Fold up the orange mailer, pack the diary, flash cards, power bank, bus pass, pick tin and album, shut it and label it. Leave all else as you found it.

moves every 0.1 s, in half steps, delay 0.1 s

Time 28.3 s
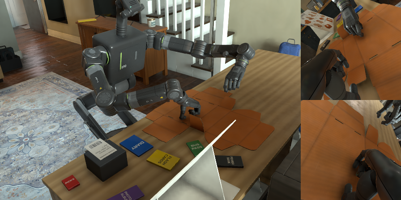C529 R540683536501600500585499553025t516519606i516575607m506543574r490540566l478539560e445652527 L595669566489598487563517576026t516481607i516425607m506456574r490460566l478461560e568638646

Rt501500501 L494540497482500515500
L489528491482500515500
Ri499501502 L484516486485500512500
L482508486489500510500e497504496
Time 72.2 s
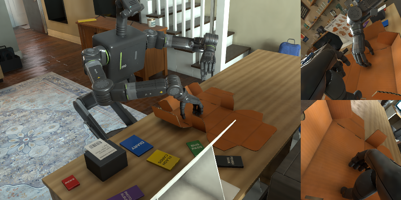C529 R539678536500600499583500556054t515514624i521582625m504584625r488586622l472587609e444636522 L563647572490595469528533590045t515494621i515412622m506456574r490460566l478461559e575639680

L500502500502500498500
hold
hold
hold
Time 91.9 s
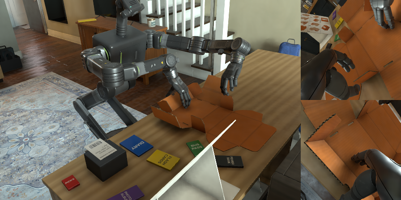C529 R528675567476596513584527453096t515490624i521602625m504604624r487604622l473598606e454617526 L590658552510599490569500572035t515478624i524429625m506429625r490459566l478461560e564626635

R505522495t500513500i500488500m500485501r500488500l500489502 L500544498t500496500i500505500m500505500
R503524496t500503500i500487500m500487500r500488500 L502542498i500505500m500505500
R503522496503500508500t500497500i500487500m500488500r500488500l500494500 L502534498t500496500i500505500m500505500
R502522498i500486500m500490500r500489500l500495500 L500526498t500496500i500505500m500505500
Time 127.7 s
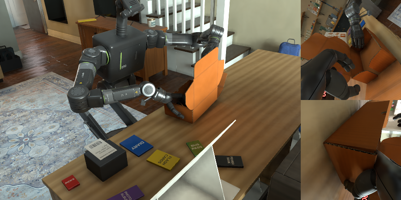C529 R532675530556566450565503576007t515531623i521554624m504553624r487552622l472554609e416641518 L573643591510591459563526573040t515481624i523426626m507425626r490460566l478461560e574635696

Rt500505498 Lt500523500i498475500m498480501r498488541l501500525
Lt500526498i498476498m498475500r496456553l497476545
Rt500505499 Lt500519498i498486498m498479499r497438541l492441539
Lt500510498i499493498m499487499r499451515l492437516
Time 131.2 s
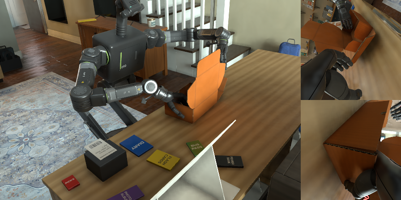C529 R533675531552566446565511576007t514531622i521554624m504552624r487552622l472554609e419640518 L598660619525587457562520576060t515491624i521416625m504416625r488414621l472412609e564634721

L470530456487500512500e506514485
L463514446489500510500
L463506446491500509500
L463502448490502513500m500499500
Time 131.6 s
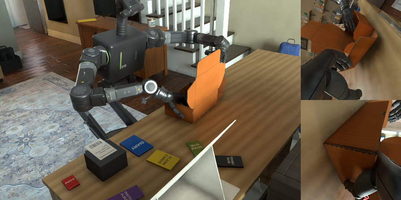C529 R533675531552566446565511575007t514531623i521554624m504552624r487552622l472554609e419640518 L593665612519585450560530574060t515491624i521416625m504416625r488414621l472412609e565636719

Rt501506499 L465494450486504518500
L465492452481502521500m500498500
L465492452477502523500
L462496455475502524500
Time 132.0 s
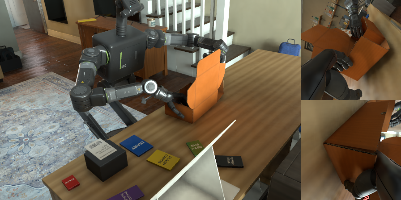C529 R533675531552566446565511575007t514531623i521554624m504552624r487552622l472554609e419640518 L585663600507580440556547569061t515491624i521416625m504415625r488414621l472412609e566643713

L462494457475500522500e500530484
L460496455478500517500i501498500e500528482
L459498453484500514500m500501500e501526478
L459496453491500507500
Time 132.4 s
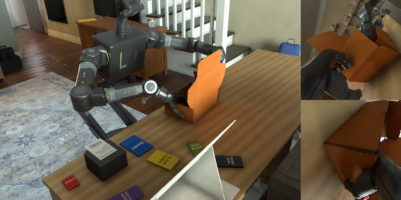C529 R533675531552566446565511575007t515531623i521554624m504552624r487552622l472554609e419640518 L579661592497570429549563560061t515491624i520416625m504414625r488414621l472412609e566648710

L460494455
L462492455505500495500
L464492456511500490500
L464496458514500486500
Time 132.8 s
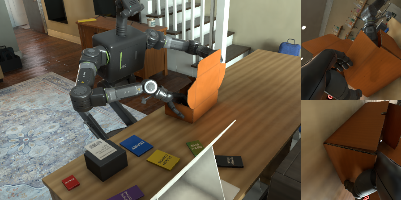C529 R533675531552566446565511575007t515531623i521554624m504552624r487552622l472554609e419640518 L571660582496569428548565559061t515491624i521416625m504415625r488414621l472412609e568649703

L467506464514500486500
L474518473519498479500i500499501e520458471
L484528484521496475500e517454478
L493520493515496480500
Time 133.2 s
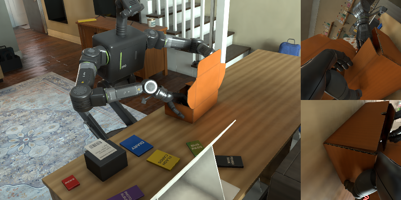C529 R533675531552566446565511575007t515531623i521554624m504552624r487552622l472554609e419640518 L566661576502576435553554565061t515491624i521414625m504415625r488414621l472412609e571645698

hold
L498504500i501501500
hold
Li501502499
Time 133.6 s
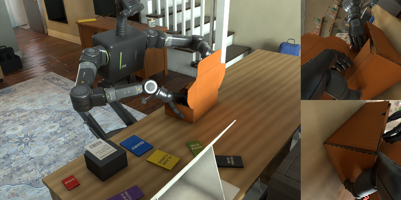C529 R533675531552566446565511575007t515531623i521554624m504552624r487552622l472554609e419640518 L565663576510579440556545569062t515491624i521414626m504415625r488414621l472412609e572641697

L500510500501500496500t500495500i500497499m500505500r500505500l500504500
L500520502505498489500i500497500
L501526504506496483500m500505500r500505500l500504500
L503526504507496479500t500496500m500500501r500505500l500504500
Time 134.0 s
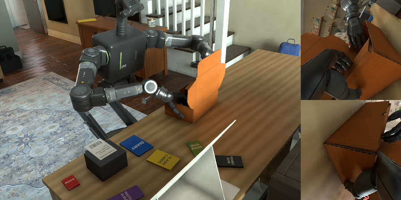C529 R533675531552566446565511575007t515531623i521554624m504552624r487552622l472554609e419640518 L565665576513580441557543570058t515488625i521411625m504419625r488418621l472416610e572641697

L503524504503496479500t500496500m500499500r500505500l500504500
L503520504500496482500i500499500r500505500l500504500
Ri499499499 L503518506498494484500t500496500m500501500r500505500l500504500
L501514506496494486500m500501500r500505500l500504500
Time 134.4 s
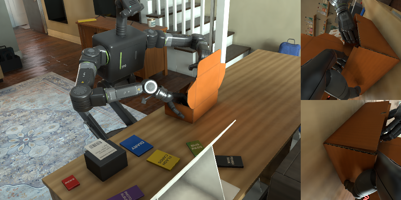C529 R533675531552566446565511575007t515531623i521554624m504552624r487552622l472554609e419640518 L567669577525578443560533573055t515484625i521410626m504417625r488424621l472421610e573639698

L501512506496496486500t500496500m500501500r500505500l500504500
L503510506496496488500t500496500r499500500l500504500
L505510505497496490500l500504500
L505510505497496492500t500496500i499500500m500501500l500504500
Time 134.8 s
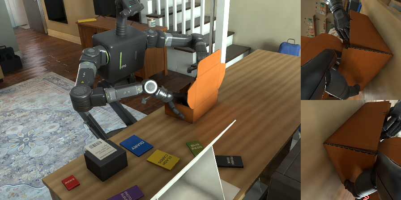C529 R533675531552566446565511575007t515531623i520554623m504552624r487552622l472554609e419640518 L567671577534574442561530574052t515480625i521409625m504417626r487426622l472426610e572639699

L505510505497498492500t500496500i500501500m500501500r501501500l500505500
Rt500505498 L507510507497498494500i500501500m501501500l500505500
L507510507t500496500i500501500m501501500r501501500l500506500
L507510505500498498500t500496500m501501500l501506500
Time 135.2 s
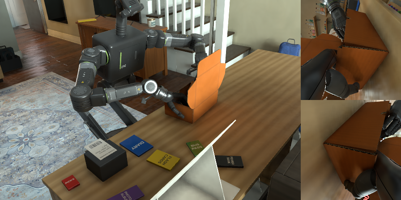C529 R533675531552566446565511575007t515531623i520554623m504552624r487552622l472554609e419640518 L568671578538570440561529573050t515475625i521406625m503414626r487423622l472431610e571640701

Ri501500500 L507510505504498499500m500501500r500502499l501506500
L506512503508500501500t500497500m500501500r500502499l501501500
L504514503510500503500t500497500m500501500r500501499e507484491
Rt500505499i500499500 L504516503513500504500t499497500m500501500e507484491
